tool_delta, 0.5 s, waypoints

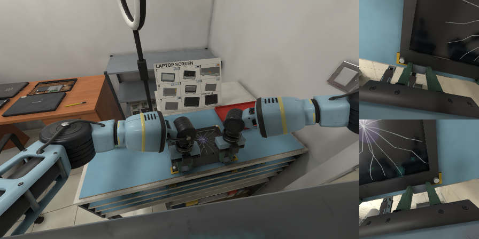R 209 553 310, 4 99 -16, 97 -1 22, 35. L 22 554 267, 3 99 -16, 97 0 23, 35. Base. Head -8 45. Camera 588, 0 71 71, 100 0 0

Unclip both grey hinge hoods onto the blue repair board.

R495500491500520500465 L497500491501519500465 B500500500 E499500
